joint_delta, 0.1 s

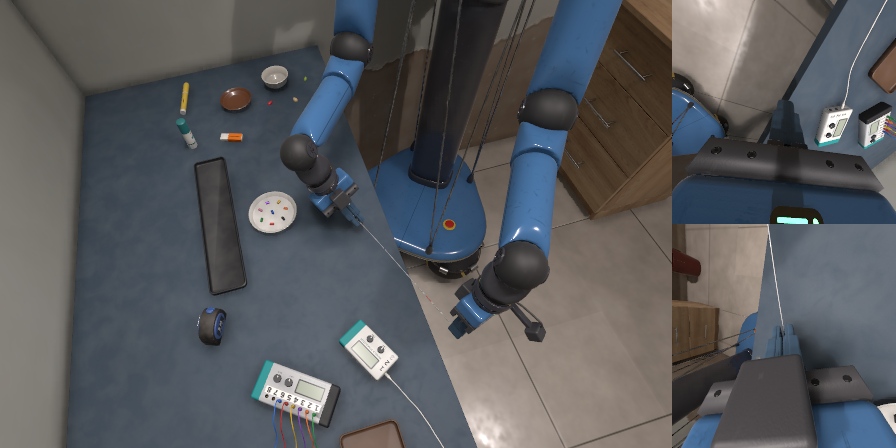R joints -4 13 83 32 -95 -51, 508 -64 845, -4 53 -85, 84 -44 -31, 5. L joints 4 30 64 10 -80 -126, 671 222 864, 26 -16 -95, 82 -49 31, 0. Torso joints 720. Camera 948 130 1659, -43 -25 -87, -42 91 -5

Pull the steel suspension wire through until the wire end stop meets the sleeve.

R536428604458504472495 L442502500464461552501
